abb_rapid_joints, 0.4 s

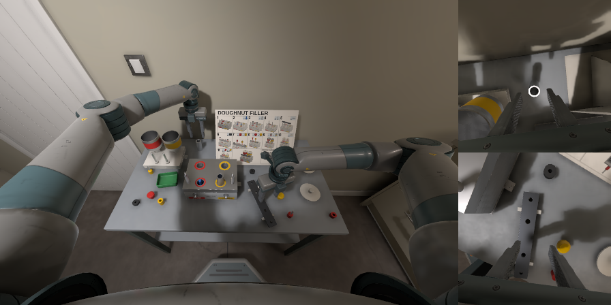R joints 71 42 -98 129 -114 83 -110, 430 -173 70, 0 0 -100, 32 -95 0, 62. L joints 82 19 -93 55 -93 81 -144, 773 176 121, 0 0 -100, -2 -100 0, 54. Torso joints 781. Base. Head 0 49. Camera 135 -1 703, 66 0 -75, 0 -100 0
T_ROB_R: MoveAbsJ [71.1,42.5,-97.7,129.1,-114.3,83.3,-109.5], vmax, fine, tool0;
T_ROB_R: g_MoveTo 62.4;
T_ROB_L: MoveAbsJ [82.1,19.1,-93.0,55.2,-93.1,81.0,-144.3], vmax, fine, tool0;
T_ROB_L: g_MoveTo 54.2;
Set_torso [780.5];
Set_base [0.0,0.0,0.0];
Set_head [-0.1,48.7];

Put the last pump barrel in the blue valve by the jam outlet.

T_ROB_L: MoveAbsJ [77.7,17.6,-93.9,51.4,-94.8,76.5,-146.5], vmax, fine, tool0;
Set_base [-0.1,-0.1,0.0];
Set_head [-0.2,48.6];
